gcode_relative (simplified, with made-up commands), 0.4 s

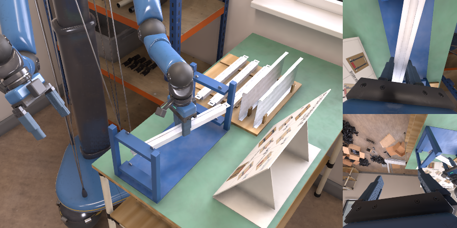R 607 -261 364, 51 31 -80, -64 76 -11, 94. L 591 136 149, 2 5 -100, -99 -10 -3, 32. Camera 1384 -329 1070, -64 34 -68, 46 89 1

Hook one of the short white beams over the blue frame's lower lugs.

T2 G91 G1 X5.6 Y12.3 Z-64.2 A-2.6 B1.1 C15.6 S0.0
